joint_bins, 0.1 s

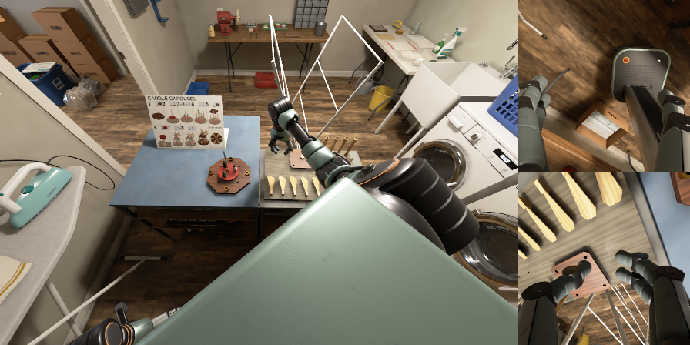R joints 21 33 83 25 -109 -30, 486 -471 975, -8 -10 -99, 91 40 -11, 28, tips 0 -24 146, 12 22 147, -12 22 147. L joints -35 5 138 2 -102 92, 226 256 924, 0 4 -100, -3 -100 -4, 126, tips 0 75 145, 12 -74 147, -12 -74 147. Torso joints 846. Base. Camera 109 -45 1597, 45 -35 -82, -61 -79 0

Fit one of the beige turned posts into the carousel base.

127 138 123 135 132 134 58 128 128 128 128 128 128 128 128 128 128 128 128 128 128 128 255 128 128 128 128 128 128 128 128 128 128 128 128 128
